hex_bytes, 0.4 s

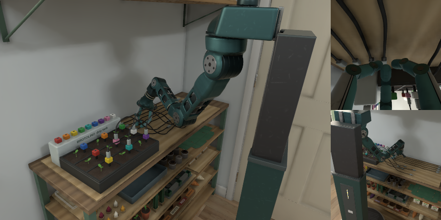R -130 580 1116, -33 82 -48, 42 -32 -85, 17, tips 0 -16 153, 19 11 152, 11 -6 132. Base. Camera 1476, 1 41 91, 100 -3 0

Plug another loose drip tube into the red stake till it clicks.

86C79985A7FF7F9829E2C800800800800800800800800800800800800
